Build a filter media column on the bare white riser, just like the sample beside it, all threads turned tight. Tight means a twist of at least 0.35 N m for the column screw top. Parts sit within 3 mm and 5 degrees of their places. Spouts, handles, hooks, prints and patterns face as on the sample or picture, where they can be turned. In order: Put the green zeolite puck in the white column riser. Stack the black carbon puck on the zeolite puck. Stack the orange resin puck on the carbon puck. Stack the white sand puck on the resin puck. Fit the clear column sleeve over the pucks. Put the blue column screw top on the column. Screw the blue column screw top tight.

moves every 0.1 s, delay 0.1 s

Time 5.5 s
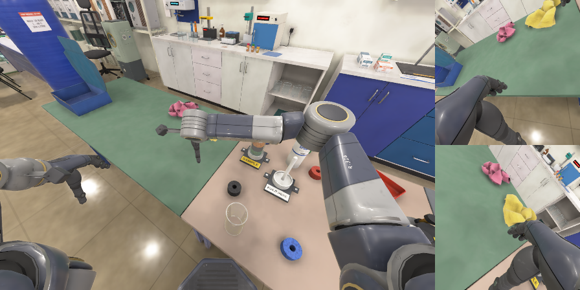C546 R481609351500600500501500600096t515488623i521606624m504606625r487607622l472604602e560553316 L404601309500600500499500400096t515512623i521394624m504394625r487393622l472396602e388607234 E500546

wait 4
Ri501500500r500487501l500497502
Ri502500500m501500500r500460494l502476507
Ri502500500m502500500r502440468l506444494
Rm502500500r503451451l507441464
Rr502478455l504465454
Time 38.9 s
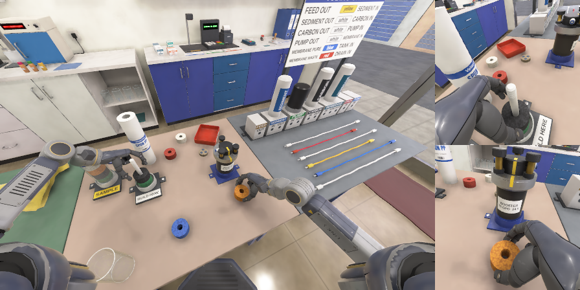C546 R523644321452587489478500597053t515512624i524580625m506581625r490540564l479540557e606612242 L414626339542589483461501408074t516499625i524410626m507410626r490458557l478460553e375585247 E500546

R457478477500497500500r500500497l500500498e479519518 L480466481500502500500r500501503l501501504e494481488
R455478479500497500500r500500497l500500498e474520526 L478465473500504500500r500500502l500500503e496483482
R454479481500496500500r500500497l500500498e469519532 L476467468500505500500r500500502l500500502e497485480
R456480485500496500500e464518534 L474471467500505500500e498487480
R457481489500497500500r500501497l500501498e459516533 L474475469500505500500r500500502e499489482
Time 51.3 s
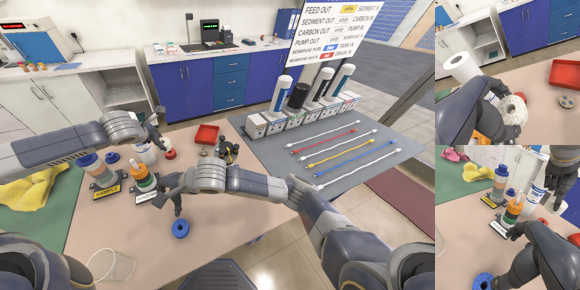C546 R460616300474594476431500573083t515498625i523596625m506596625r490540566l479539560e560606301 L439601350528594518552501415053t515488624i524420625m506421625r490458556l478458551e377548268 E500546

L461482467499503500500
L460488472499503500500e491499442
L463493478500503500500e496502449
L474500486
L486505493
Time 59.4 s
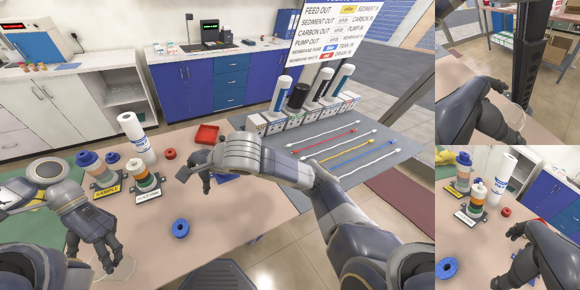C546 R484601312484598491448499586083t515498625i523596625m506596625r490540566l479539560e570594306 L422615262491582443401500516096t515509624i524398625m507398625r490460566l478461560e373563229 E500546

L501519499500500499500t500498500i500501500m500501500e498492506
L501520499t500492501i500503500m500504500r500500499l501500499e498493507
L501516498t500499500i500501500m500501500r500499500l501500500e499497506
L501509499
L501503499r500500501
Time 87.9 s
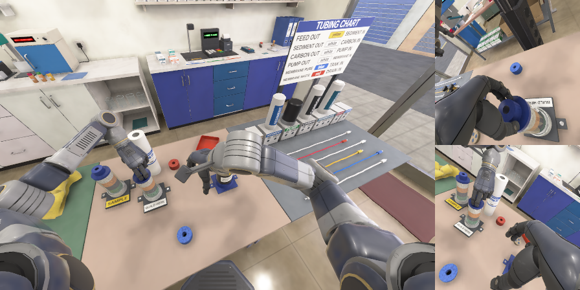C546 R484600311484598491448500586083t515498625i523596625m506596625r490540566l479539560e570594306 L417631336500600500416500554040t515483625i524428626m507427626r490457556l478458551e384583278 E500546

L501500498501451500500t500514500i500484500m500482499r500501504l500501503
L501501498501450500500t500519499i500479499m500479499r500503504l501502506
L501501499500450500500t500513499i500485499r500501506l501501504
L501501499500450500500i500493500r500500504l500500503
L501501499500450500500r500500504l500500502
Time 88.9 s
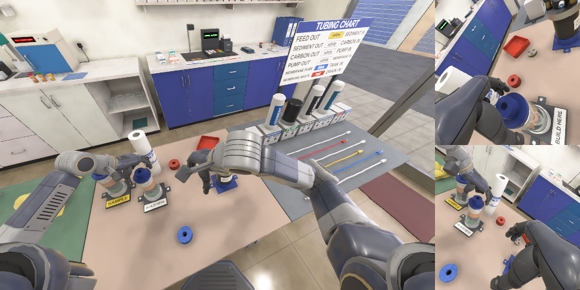C546 R484601312484598491448500586083t515498625i523596625m506596625r490540566l479539560e570594306 L417633336500600500466500406084t515503624i524404626m507403625r490460565l479460559e382600241 E500546

L501501500500451500500
L501502499500450500500
L501502499500449501500e517516541
L500502499499450501500e514506549
L500503499499461501500
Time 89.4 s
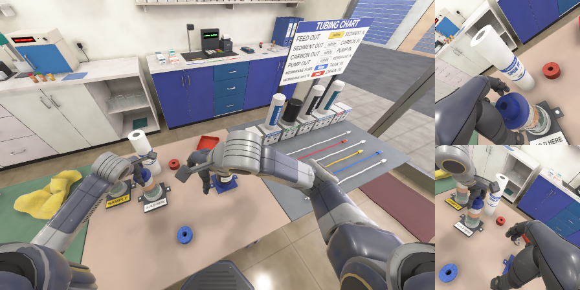C546 R484600312484598491448500586083t515498625i523596625m506596625r490540566l479539560e570594306 L417634336501600501556500417084t515503624i524404626m507403625r490460566l478461560e391610252 E500546

L501504499499475501500
L501503498499488501500
L501501498
L501500499500499500500
hold
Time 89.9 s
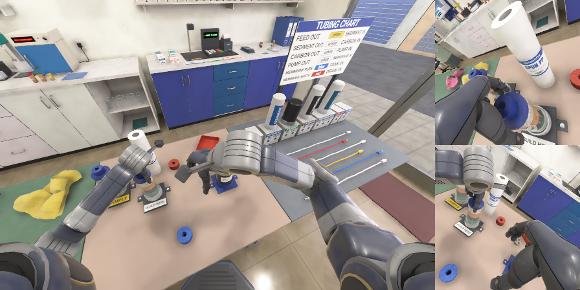C546 R484600311484598491448499586083t515498625i523596625m506596625r490540566l479539560e570594306 L417635336500600500585501447084t515503624i524404626m507403625r490460566l478461560e396612263 E500546

R501500499 Lt500495501i500501500m500503501
L501499499499502500500t500487501i500510500m500512501
L501499499500505500500t500487500i500511500m500512500e495495498
L501499499500512500500t500490500i500510500m500512500
L501499498500522500500t500501500i500499500m500501500
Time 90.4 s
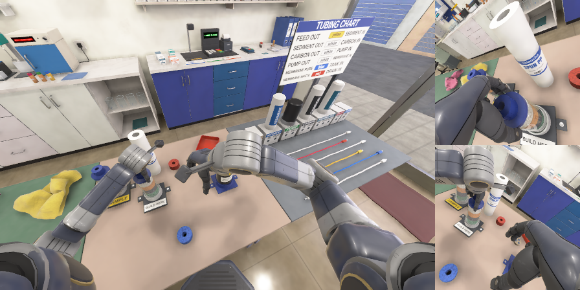C546 R484600311484598491448500586083t515498625i523596625m506596625r490540566l479539560e570594306 L417636336500600500582500443067t515493625i524412626m507412626r490460566l478461560e393611261 E500546

L501499498500534500500t501495500i500501500m500502499r500500499l501500499
L501500498500545500500t500488500i499504500m500505499r500500497l501500497e481486459
L501500498500550500500t500486500i499506500m500507499
L501499498500551500500t500486499i500508500m500509499r500500497l501500497
L501500498500549499500r500500497
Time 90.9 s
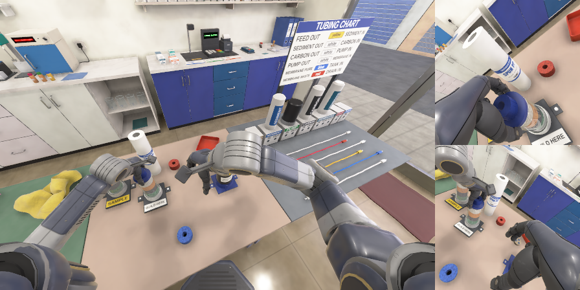C546 R484601311484598491448499586083t515498625i523596625m506596625r490540566l479539560e570595306 L417636337499600499519499402065t515492625i523411625m506412625r490460563l479461557e384603243 E500546

L500500498500547499500i500509500r500500497l501499498
L500499498500545500500r500500497l500500498
L500499498500544500500
L500499498500546499500r500499497l500500498
L500499498500549499500
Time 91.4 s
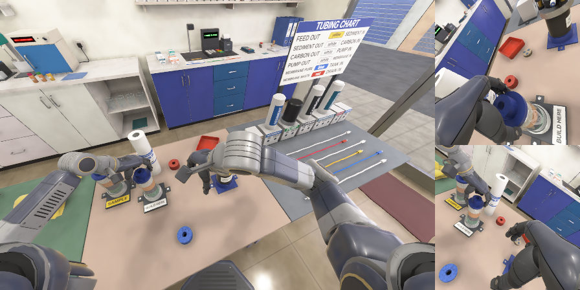C546 R484601311484598491448500586083t515498625i523596625m506596625r490540566l479539560e570594306 L417636336499600500437499423065t515491624i524411625m507412625r490460559l479461554e379593245 E500546

L500499498500551500500
L501499498499552500500r500499499l500499499e502485548
L501499498499552500500
L500499498499552500500e511482552
L500499498499551501500r499499499l500499499
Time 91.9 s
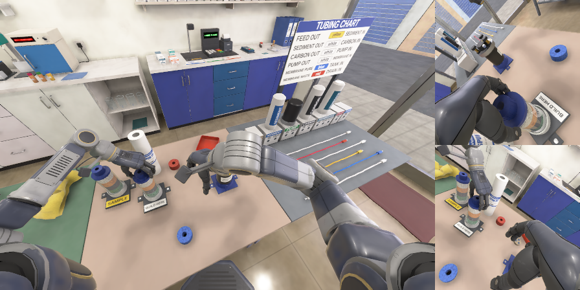C546 R484601311484598491448499586083t515498625i523596625m506596625r490540566l479539560e570594306 L417636337500600500400500509065t514492624i524411625m506412625r490459557l478460552e381586270 E500546

L501499498500551501500e518482547
L501499498500550500500e518476543
L501499499500544500500e517473536
L500499499500533501500e514475527
L500499498500517501500
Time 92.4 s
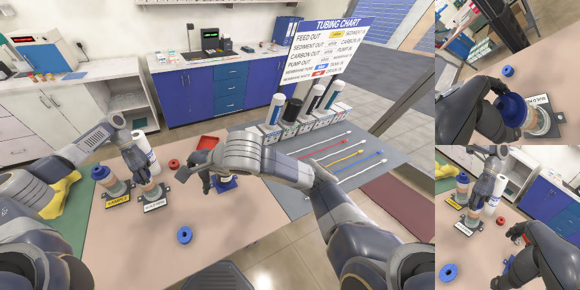C546 R484600311484598491448499586083t515498625i523596625m506596625r490540566l479539560e570594306 L417636337500600500445500583065t514492624i524412625m506412625r490458556l478459551e389573289 E500546

L500499498500505500500
hold
Lt503486500i499506500r500499499
L500499499500502500500
L500499499500510501500
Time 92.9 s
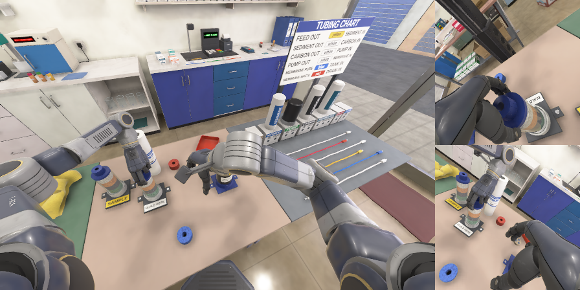C546 R484600311484598491448499586083t515498625i523596625m506596625r490540566l479539560e570594306 L417636337500600500454500589065t514493624i523412625m506413625r490457556l478459551e390572291 E500546

L500499499500519501500e509489512
L500499499500524500500e510483514
L500499499500525500500
L500499498501522500500
L500499498501517500500
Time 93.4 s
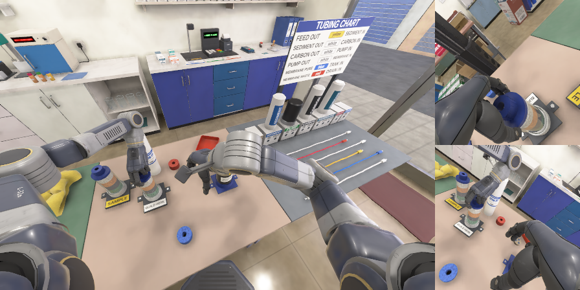C546 R484600311484598491448499586083t515498625i523596625m506596625r490540566l479539560e570594306 L417636337500600500491500600065t515493625i523412625m506413625r490457556l478459551e394567295 E500546

L500499499500509500500
hold
hold
L500499499500498500500t501491500i500504500m500505500
L500499499500494500500t500498500i500501500m500501500e501499501
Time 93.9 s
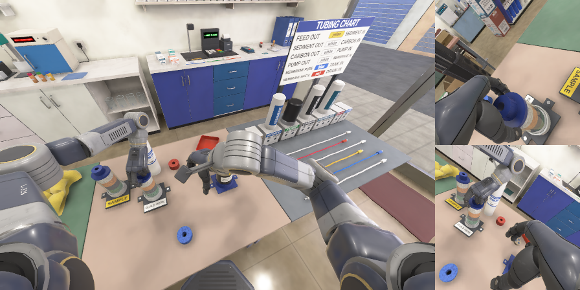C546 R484600311484598491448499586083t515498625i523596625m506596625r490540566l479539560e570594306 L417636337500600500503500600065t515493625i523412625m506413625r490457556l478459551e394567296 E500546

L500499498500488500500t500501500i500499500m500499500
L500500498500480500500t501502500i500497500m500498500
L501500499500467500500t501503500i500496500m500497500e492508490
L501499499500455500500t501504500i500496500m500496500r500500501l500500501
L500499498500449500500t501504500r500501504l500500503e480512474
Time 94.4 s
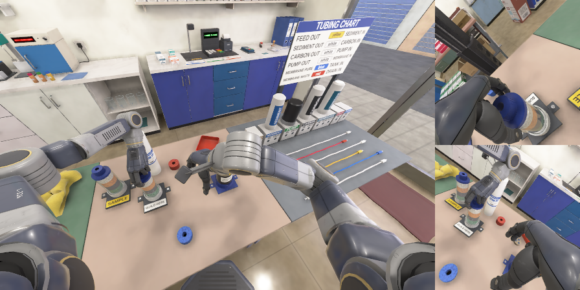C546 R484601311484598491448499586083t515498625i523596625m506596625r490540566l479539560e570594306 L417636337500600500462500592072t514496625i523408625m506409626r490457556l478459551e390570291 E500546

L500500498500448500500l500501503e477509467
L501499498500448500500r500502506l501502505
L501498498500448500500r500500504l501501503e477508455
L501499498501449500500r500500503l500500503
L502499498501449500500r500500502l500500502e483504451
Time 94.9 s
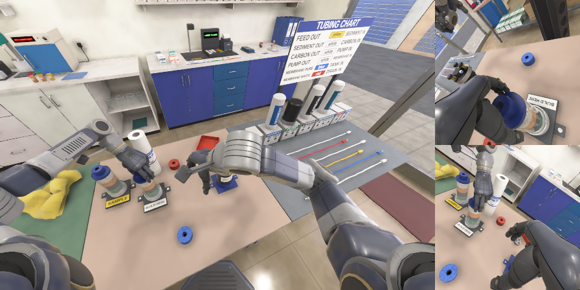C546 R484600311484598491448500586083t515498625i523596625m506596625r490540566l479539560e570594306 L417636337500600499402500518078t515500625i523407625m506407626r490459563l478460556e377574268 E500546

L502499498500448500500r500500502
L501499498500449500500r500500502l501500501e490493457
L502499498501455500500l501500501
L502499499500461500500i501500500r500501501e495474482
L501499499500464500500r500501501l500501501
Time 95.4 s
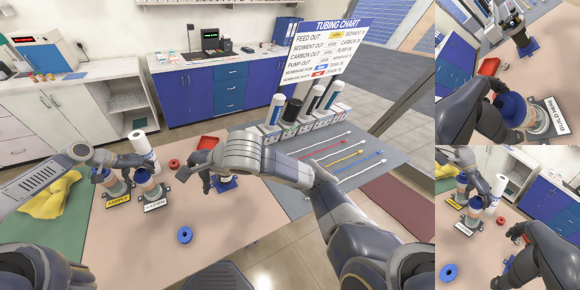C546 R484600312484598491448499586083t515498625i523596625m506596625r490540566l479539560e570594306 L417636336500600499427500432078t515500625i523407625m506407626r490459565l479460559e372568249 E500546

L501499499500468501500
L502499499500472500500e500477503
L503499499501479499500e500495500
hold
L500499499500497500500
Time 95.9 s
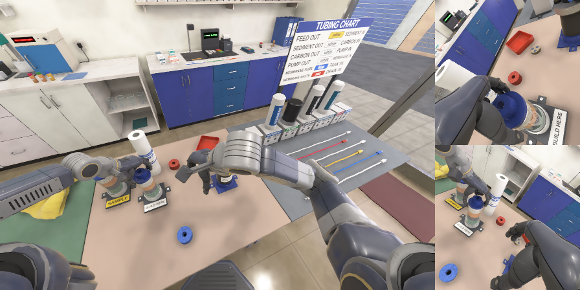C546 R484600312484598491448500586083t515498625i523596625m506596625r490540566l479539560e570594306 L417636336500600500469500405078t515500625i524407625m506407626r490460566l478461560e371558247 E500546

hold
hold
hold
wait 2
L502499499
hold
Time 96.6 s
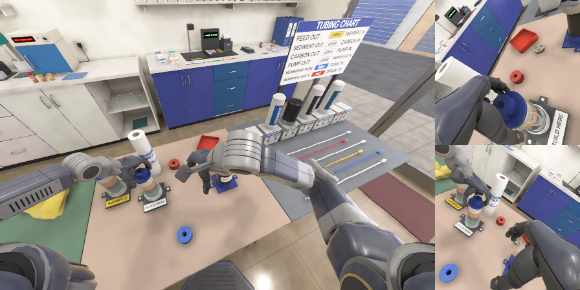C546 R484600312484598491448499586083t515498625i523596625m506596625r490540566l479539560e570594306 L417636336500600499470500405078t515500625i524407625m506407626r490460566l478461560e372558248 E500546

hold
hold
L501499498500504500500t500492500i500508500m500508500
L501498498500507500500t500488500i500512500m500512500
L501498499500505500500t500489500i500512500m500503500
Lt500501500i499501500m500500499
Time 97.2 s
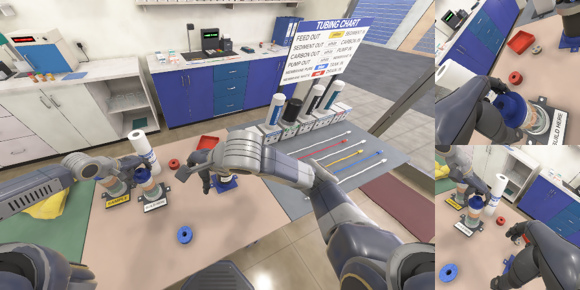C546 R484600311484598491448500586083t515498625i523596625m506596625r490540566l479539560e570594306 L417636336500600499464499407066t515493625i524412625m506411626r490460566l478461560e372558248 E500546

Lt500495500i499502500m500502499r500500499l501499499
L501499497t501489500i499505500m500506499r500500497l501500497
L501499498500502500500t501486499i499508500m500508499l501500497
L501499498500509500500r500500497l501500497
L501499498500518500500i499510500m500510499r500500497l501499497
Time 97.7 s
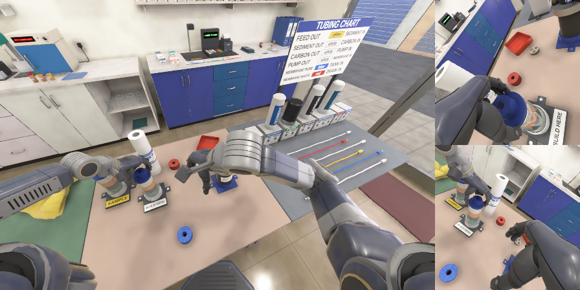C546 R484600311484598491448499586083t515498625i523596625m506596625r490540566l479539560e570594306 L417636336500600499460499408065t515491625i524411625m506410625r490460563l479461557e372560247 E500546

L501499498500528500500r500500497
L501499498501535500500r500500497l500500498
L501499498501539500500r500499497l500500498
L501499498500544500500
L501499499500548500500e509509542
